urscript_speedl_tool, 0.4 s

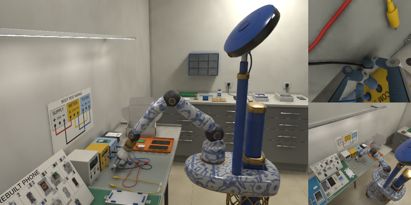R -243 771 1379, -45 89 -1, -89 -45 -1, 26, tips 0 28 101, 15 9 133, -15 9 133. Base. Camera 771, 0 24 97, 100 2 0

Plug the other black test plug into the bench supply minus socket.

speedl(in_tool([0.000, 0.000, 0.000, 0.00, 0.00, 0.00]), a=5)
rq_move(237)
set_thumb([0.000, 0.000, 0.001])
set_index([-0.029, -0.017, -0.009])
set_middle([0.030, -0.018, -0.009])
set_base([0.000, 0.000, 0.000])
